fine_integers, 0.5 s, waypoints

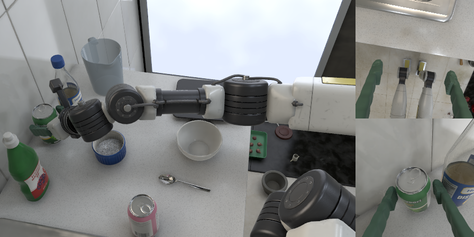R 995 -271 85, 73 -37 -58, -46 -89 0, 72. L 430 59 105, 0 0 -100, 0 -100 0, 124. Camera 530 294 821, 13 -65 -75, -98 -18 -1
99467,-27123,8510,25384,-6113,13161,7238,43026,5902,10522,-31412,5,0,12400

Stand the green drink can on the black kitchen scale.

100939,-27910,7442,25384,-6092,13200,7238,43035,5909,10514,-31417,6,5,12400
